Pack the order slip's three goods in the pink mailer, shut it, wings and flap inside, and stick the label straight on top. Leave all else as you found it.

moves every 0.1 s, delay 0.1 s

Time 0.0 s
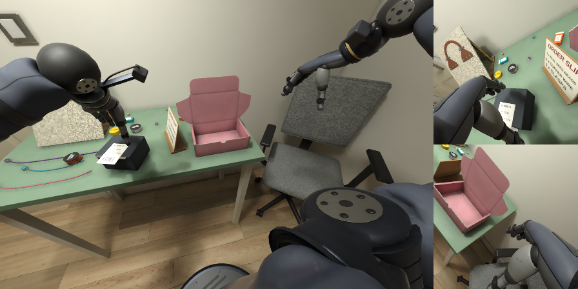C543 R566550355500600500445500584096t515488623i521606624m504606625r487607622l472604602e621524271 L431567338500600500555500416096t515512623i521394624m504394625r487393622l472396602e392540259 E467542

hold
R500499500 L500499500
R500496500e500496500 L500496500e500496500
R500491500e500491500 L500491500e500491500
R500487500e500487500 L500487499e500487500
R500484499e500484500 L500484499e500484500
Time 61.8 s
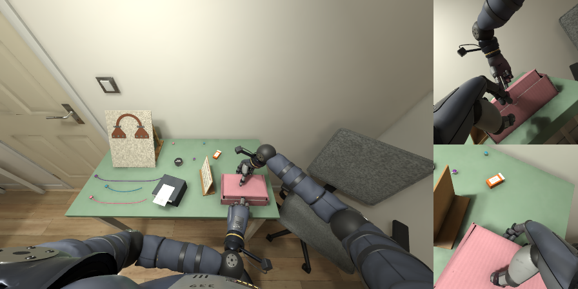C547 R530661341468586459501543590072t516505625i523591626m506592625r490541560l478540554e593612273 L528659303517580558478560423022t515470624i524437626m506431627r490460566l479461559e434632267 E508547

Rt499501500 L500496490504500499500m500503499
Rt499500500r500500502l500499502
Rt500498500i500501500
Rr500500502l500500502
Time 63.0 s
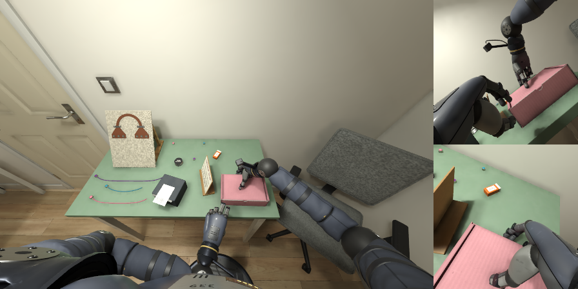C547 R530663341468593479503523597077t515501624i523592626m506593625r490541566l478539560e597615265 L505656299520571567480570432026t515474624i524433626m506433625r490460566l479461559e412626266 E508547

Rt499500500 L448501502505501499500e458473498
Rt498501500 L448500501505500499500e462471497
L449500501505500498500e465470496
L449501502505501498500e468469496
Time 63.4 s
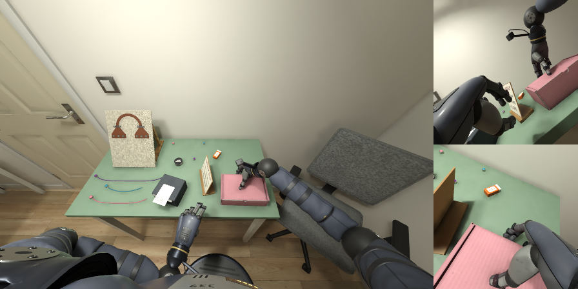C547 R530663341468593480503523597077t515500624i523592626m506593625r490541566l478539560e597615265 L479656300523565573481576438027t515474624i524433626m506433625r490460566l479461559e389610264 E508547

R501502499t499502500 L448502502505501499500e472469495
L448501503505500499500e476470495
Rt498502500 L449502502505500499500
L449503502505500499500
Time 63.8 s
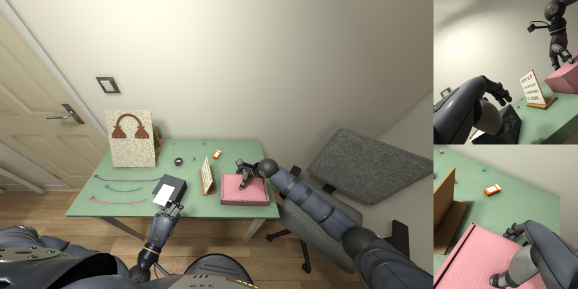C547 R530663341468592480503523597077t515500624i523592626m506593625r490541566l478539560e597615265 L456656301525559577482581444027t515474624i524433626m506433625r490460566l479461559e378597262 E508547

L451503502504500498500
L460503502503500498500
Rt498502500 L472503502502500499500
Rt498503500 L486501501
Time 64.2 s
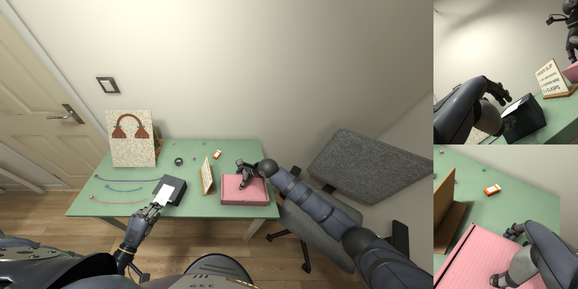C547 R530663341468592480503523597077t515500624i523592626m506593625r490541566l478539560e597615265 L437658302527553580484585449027t515474624i524433626m506433625r490460566l479461559e373589260 E508547

L496500500
hold
hold
L503503508
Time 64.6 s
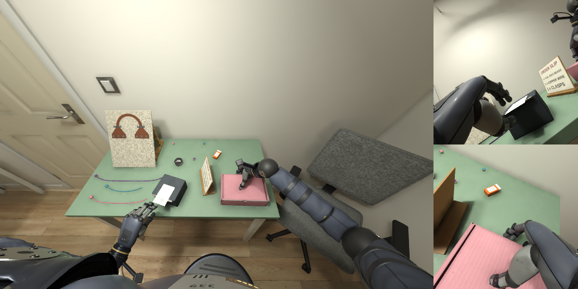C547 R530663341468592479503523597076t515501624i523592626m506593625r490541566l478539560e597615265 L434658302527553580484585450027t515474624i524433626m506433625r490460566l479461559e373589260 E508547

L505505515
L506504516
L505501514
L504500512
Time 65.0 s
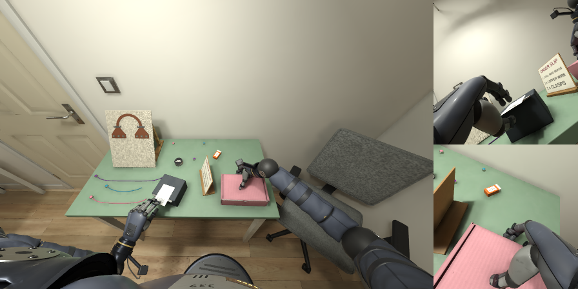C547 R530663341468592479503523597077t515501624i523592626m506593625r490541566l478539560e597615265 L436659307527553580484585449027t515474624i524433626m506433625r490460566l479461559e374590261 E508547

Rt497504501 L504500510t500495500i500506500m500504500
L503500507t500494500m500505500
L501500504t500494500i500507500m500505500
Lt500495500i500507500m500505500
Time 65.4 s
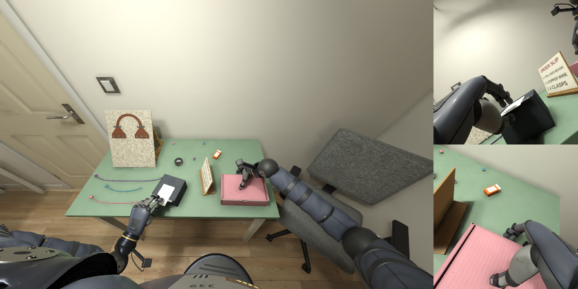C547 R530663341468592479503523597076t515501625i523592626m506593625r490541566l478539560e597615265 L438659311527553580484585449017t515469624i524438626m506437625r490460566l479461559e374591262 E508547

Lt500496500i500507500m500505500
Rt497504500 Lt500496500i500507500m500505500
Lt500495500i499506499m500505500
Lt500495500m500505500
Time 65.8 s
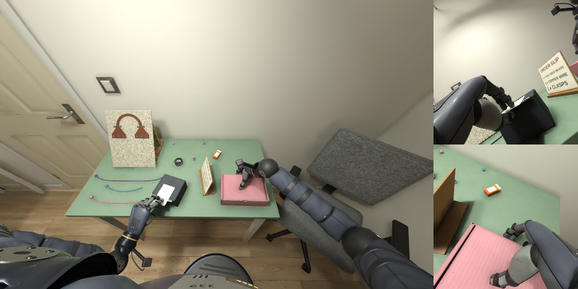C547 R530663341468592479503523597076t515501625i523592626m506593625r490541566l478539560e597615265 L438659311527553580484585449004t515464625i524447626m506444626r490460566l479461559e374591262 E508547

Lt500494500m500506500
Lt501497499m500501499
Rt497503499 Lt501493497i499506498m500502498r500500499l500500499
R501500501 L501500501t501489496i498507498m499504497r500500497l500500497
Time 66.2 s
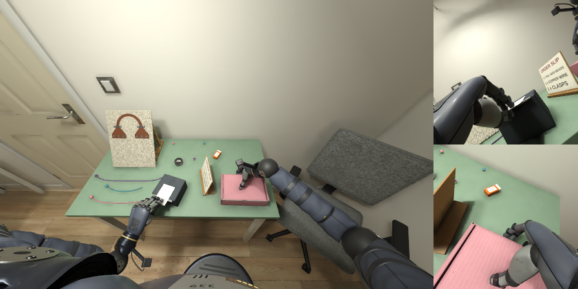C547 R530663341468592479503523597076t515501625i523592626m506593625r490541566l478539560e597615265 L438659311527553580484585450001t515462625i524447626m506446626r490460566l479461559e374591263 E508547

R501488503 L501494500t501488496i498508497
R501475506501499499500t499507500i500498499m500496500 L500488498r500500497l501500497
R500476507501494499500t502512500i500490499m500488500 L499484497t502491497r500500497
R499483505502488499500t502513501i500489500m500488500 L499482496m500504498r500500497l500500498
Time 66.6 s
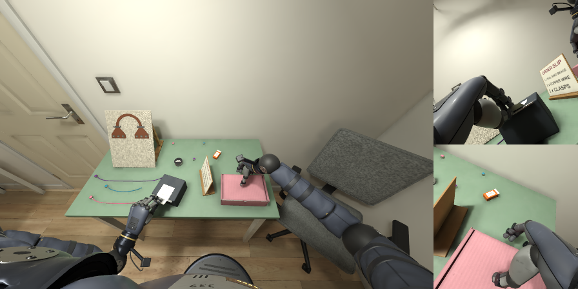C547 R530656342469593480502522598068t513507624i523590625m506590625r490541566l478539560e598614266 L438656311527553580484585449000t515459624i524449625m506447625r490460562l479460556e373589262 E508547

R499489503502484499500t502512500i500487500m500488500 L499479497r500500497l500500498
R500492502502482498500t501510500i500488500m500488500 L500477498t501492497r500500497l500500498
R501493503502482498500t501499500i500499500m500499500 L504474500501500500500l500499498
R501493503502482498500t500505499i500498499m500497499r500500499l501500499 L510471502
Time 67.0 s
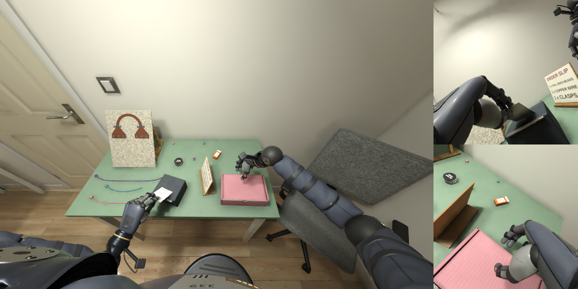C547 R530652344477594476478520596037t515521624i523574625m506574625r490541566l478539560e599610271 L438646310527553580484585449000t515460624i524449625m506447625r491460558l479460553e370581261 E508547

R501494503502482498500t500502500i500495500m500495500r501500500l501500500 L526474503r499499499l500499499e501498506
R502494504503483498500t500503500i500496500m500495500 L543478504501499499500
R502495504503483498500t500502500i500496500m500497500 L551481506501498499500
R503496503503482498500t500505499m500498499l500500499 L552484507501498499500r500499499l500499499
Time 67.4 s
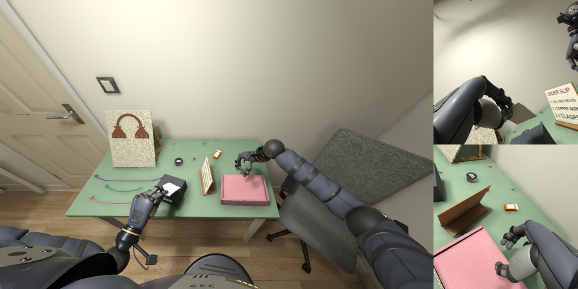C547 R531649345487596475454517587032t515523624i523571625m506570625r491541566l479539560e600606275 L451635312526552581485585450000t514460624i524449625m506447625r490460557l478459552e370581263 E508547

R503495503503482498500t500501500m500499500l500500499 L552486507501498499500
R504496504503482498500t500503500i500499500m500498500 L552486506500498499500e531541518
R504497504503482498500t500497501i500501501m500501501r499500500l500500501 L552487506500497500500r500498499e537542519
R504498503504483498500t500499500i500500501m500501500 L553490508501497500500e544542517
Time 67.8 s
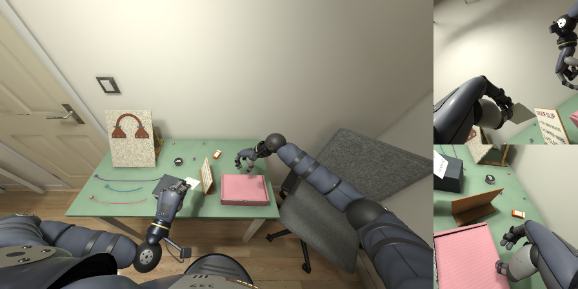C547 R533647347499597477429515569028t515526624i523569625m506569625r490540566l479539559e600601279 L477628315523551583488586450000t514460624i524449625m506447625r490458556l478458551e386603271 E508547

R505499504504483498500t500498500m500501500 L554493509500496500500e550541515
R505500503504482498500 L553497510500496500500e555537514
R505500503504482498500 L552504511500496500500e557532511
R505500503504483498500 L551511513500495500500e558527507
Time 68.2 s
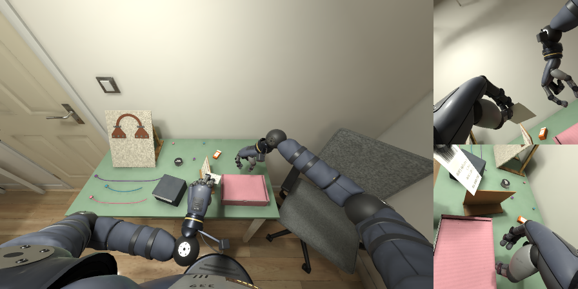C547 R535647349506598483415514552030t515524624i523569626m506570625r490540566l479539560e599600281 L498626319518551584491586450000t514460624i524449625m506447625r490457556l478458551e403616276 E508547

R505501503504483498500 L550517513499494500500e559522504
R505501503504482498500 L548521513499494500500e558518501
R504501502504482498500 L546524512499494501500e556514498
R504501502504484498500 L543526511499494501500e554509495
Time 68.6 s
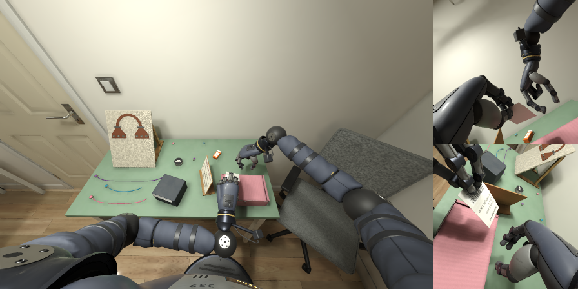C547 R538647350513599492405514528030t515524624i523569626m506570625r490540566l479539560e598598284 L519635325510552585495586449000t514460624i524449625m506447625r490457556l478458551e429627278 E508547

R504501502504487498500 L535523508499495500500e545505494
R503501502503490499500 L525517506499496500500
R501500501501494499500 L512509503
L503503500
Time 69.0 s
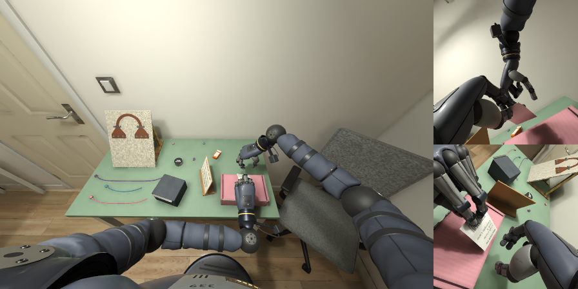C547 R539648351516599500402516510030t515524624i523569626m506570625r490540566l479539560e596596286 L533644329503553585499585447000t514460624i524449625m506447625r490457556l478458551e450630275 E508547

R499500500500500500500
hold
L500500500
L500503500500498499500
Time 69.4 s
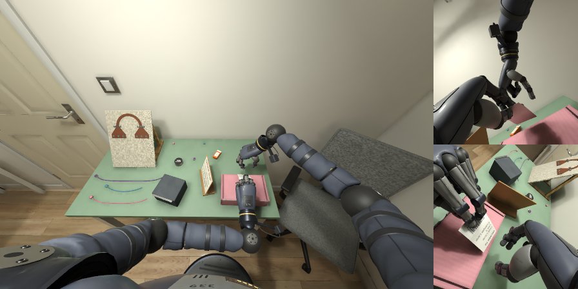C547 R539648351516599500402516510030t515524624i523569626m506570625r490540566l479539560e597596286 L533644328503553585498585447000t514460624i524449625m506447625r490457556l478458551e451630275 E508547

L500506499500497497500
L500508498500496496500
L500508498500496496500
L501509498499497496500
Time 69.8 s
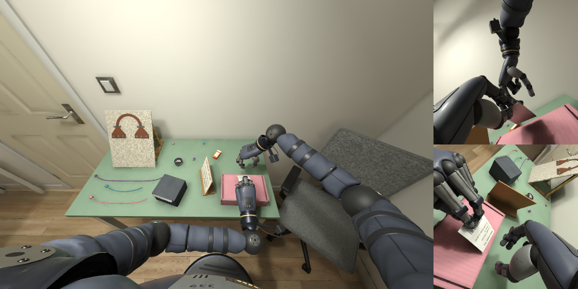C547 R539648351516599500402516510030t515524624i523569626m506570625r490540566l479539560e597596286 L533647328501553585506585447000t514460624i524449625m506447625r490457556l478458551e454630273 E508547

R500501498 L501510497499497497500
R499506489 L500513495500498498500
R499511480 L499517493
R499515476 L500517492
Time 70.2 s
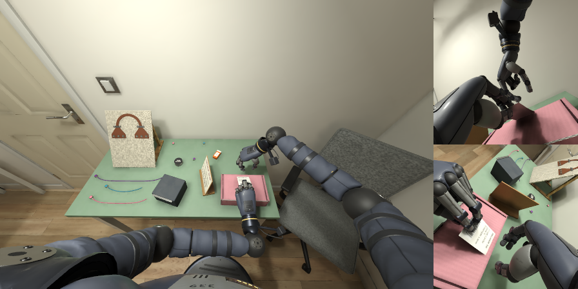C547 R539651347516599500402516510030t515524624i523569626m506570625r490540566l479539560e599598282 L533653326501553585510584447000t514460624i524449625m506447625r490457556l478458551e456631269 E508547

R499516477 L500515493
R499514485 L500509496
R499512494
R500512499
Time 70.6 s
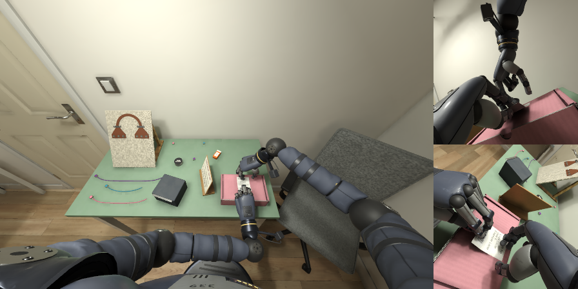C547 R539656340516599500402516510030t515524624i523569626m506570625r490540566l479539560e601601278 L533657324500553585510584447000t514460624i524449625m506447625r490457556l478458551e457632268 E508547

R500510500
R500506499
Ri500502500
Ri501503500 L500500500
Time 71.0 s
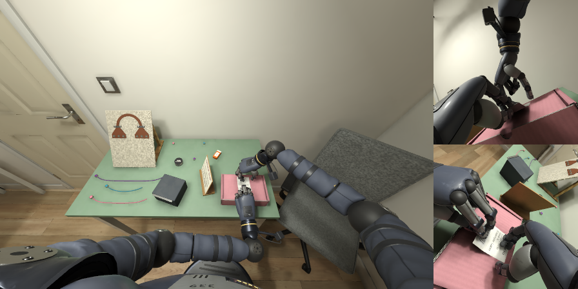C547 R538659340515599500402515510029t515524624i523567625m506570625r490540566l479539560e601602278 L533657324501553585510584447000t515460624i524449625m506447625r490457556l478458551e458632268 E508547

R502505500i501504500
Lt500494498i499504498m500503498
Ri501504501 Lt500498499i500501499m500501499
Ri501504501 L500499501t500501500i500499500m500499500
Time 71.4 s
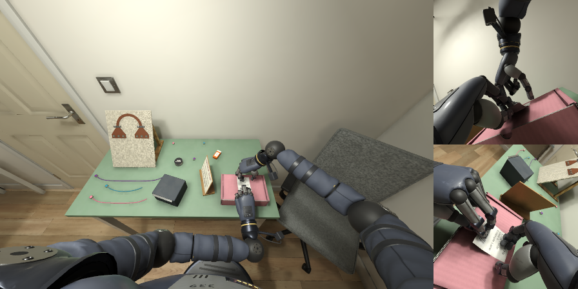C547 R538659340515599500402515510029t515524624i524568625m506569625r490540566l479539560e601602278 L533657324501553585510584447000t514460624i524449625m506447624r490457556l478458551e458632268 E508547

Rm500501501 L500497501t500502500i500498500m500498500
L500497501t500503500i500497500m500496500
L500498501t500504500i500495500m500495500
Ri500505501 L500498500t500507500i500492500m500495500r500502504l501502502
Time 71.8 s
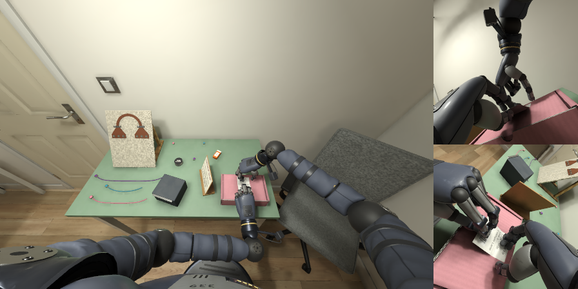C547 R538659340515599500402515510029t515524624i524568625m506569625r490540566l479539560e601602278 L533656324501553585510584447003t514463624i524447625m506444624r490457556l478458551e457632268 E508547

Ri500505502 L500499498t501507501m500496501r500501504l500501503
Rm500501502 L500499497t501506501r500502507l500502505
L500500496t501503500i500498501r500501505l500501504
Ri501506501m500502501 L501500496r500500503l500500502
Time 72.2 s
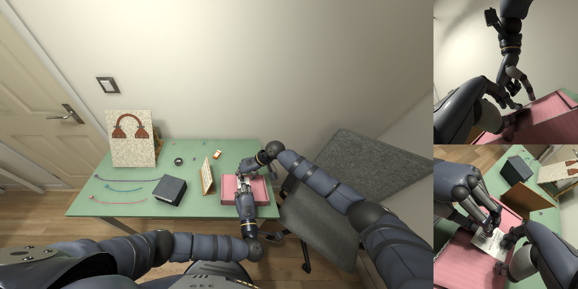C547 R538659340515599500402515510029t515524624i524568625m506569625r490540566l479539560e601602278 L533656324500553585510584447017t515471625i524440625m506439625r490460562l478460555e457632268 E508547

L501499496r500500502l501500502
L501499495r500500502
L501500495t500499500l500500502
Ri500506501 L501499494r500500501l500500502
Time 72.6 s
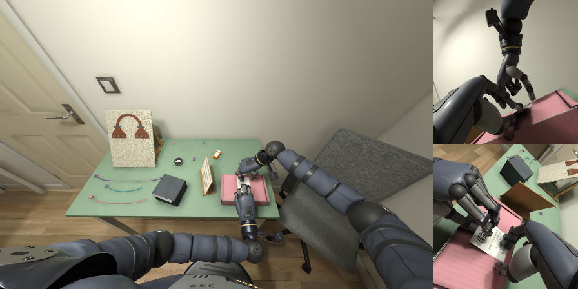C547 R538659340515599500402515510030t515524624i524569625m506569625r490540566l479539560e601602277 L533656323500553585510584447018t515472625i524439626m506439625r490460565l479461558e457632267 E508547

L501499494t500498499r500500501
Rm500503501 L501499495t500498499
L501499494
L501499495t499498500
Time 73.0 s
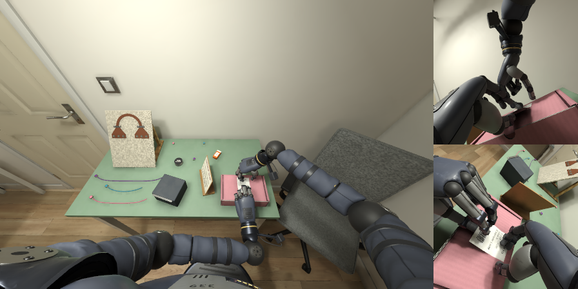C547 R538659340515599500402515510031t515524624i524570625m506569625r490540566l479539560e601602278 L533656321501553585510584447016t516469624i524439626m506439625r490460566l479461560e457632267 E508547

L500500497e501499502
R501505500 L500501498
L500501499
hold
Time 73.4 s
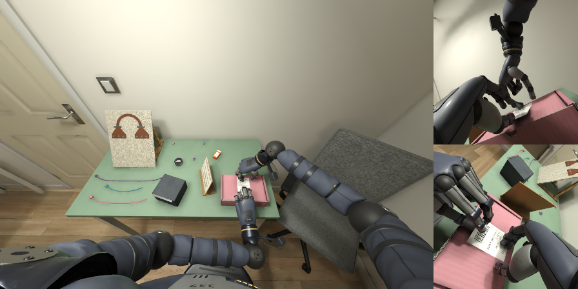C547 R538659340515599500402515510031t515524624i524570625m506570625r490540566l479539560e601602278 L533656320501553585510584447015t515468624i524439626m506439625r490460566l479461560e457632267 E508547

hold
hold
Ri500504501
hold
L500501502
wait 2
Ri501504501m501502500
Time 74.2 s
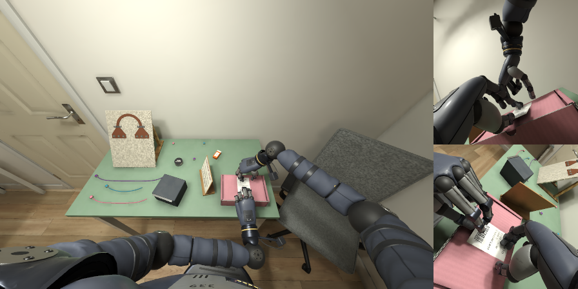C547 R538659340515599500402515510031t515524624i524570626m506570625r490540566l479539560e601602278 L533656320501553585510584447015t515468624i524439626m506439625r490460566l479461560e457632267 E508547

Ri501503501
L500499499
L499497488
Rm500500501 L497495477t500504500i500496499m500495500
R502499498 L490491471500501502500t500512500i500487499m500487500e485507481
R502494496m499500500 L482488469500502503500t500512500i500488500e475508479
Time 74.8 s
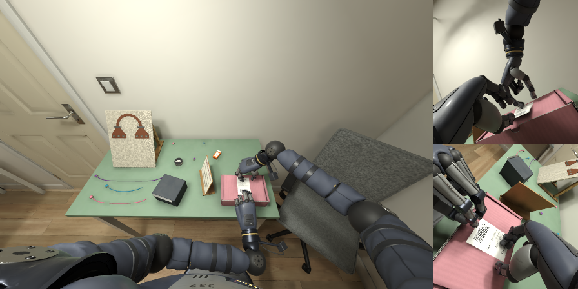C547 R538659340515599500402515510031t515524624i524569626m507571625r490540566l479539560e601602278 L532655315501553585510584447016t515469624i524438625m506438625r490460566l479461560e456633264 E508547

R500492491i500502500m499499499 L476486470500504504500e467506478
R499492486i499498499 L473485471501504504500e464503478
R499498483i499497499 L475486475501503504500
R500503484 L481489481501503503500
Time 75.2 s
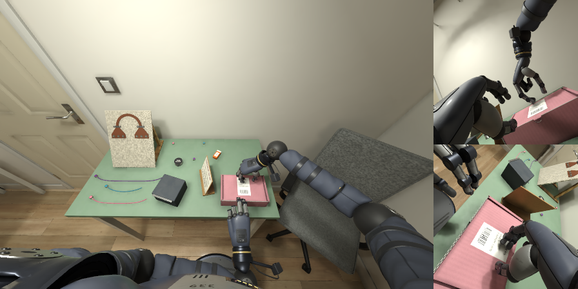C547 R539656336516599500402516510032t515524624i524572626m506570625r490540566l479539560e604602275 L523649301502553585503584447040t515480624i524426625m506426625r490460566l479461560e442635254 E508547

R500508491 L490495490
R501510498i500499500
R500509500 L500500500
R500505501
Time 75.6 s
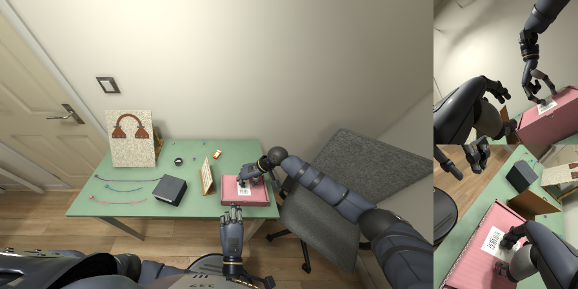C547 R539659332516599500402516510031t515524624i523570625m506570625r490540566l479539560e605603272 L518646296503553585499585447040t515481624i524426625m506426625r490460566l479461560e436635253 E508547

R501504500
R501503500
R501498500i501502501
R502493499i501503501m501500501e504494502
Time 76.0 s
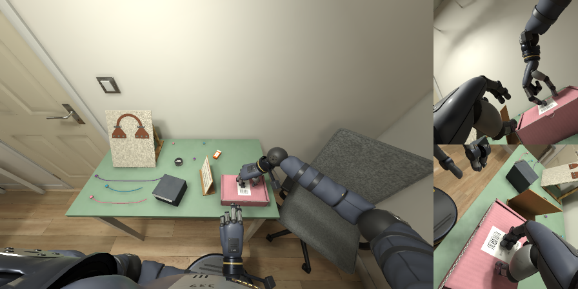C547 R538659332515599500402515510029t515524624i523567625m506569625r490540566l479539560e605603273 L518646296503553585499585447040t515481624i524426625m506426625r490460566l479461560e436635253 E508547

R500491493
R499492485i500500499
R499498481
R500503483m499500500 L500500500
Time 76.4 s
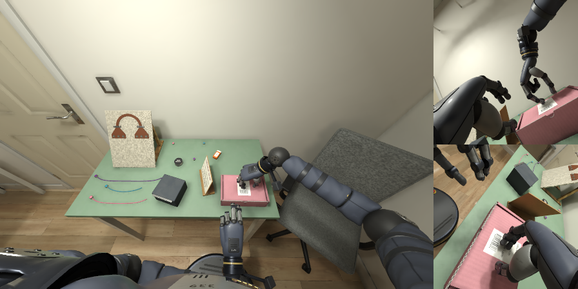C547 R538656329516599500402516510031t515524624i524570626m507569626r490540566l479539560e608602271 L518646296503553585499585447040t515481624i524426625m506426625r490460566l479461560e436635252 E508547

R500508490
R500510497
R500508500
R499505500
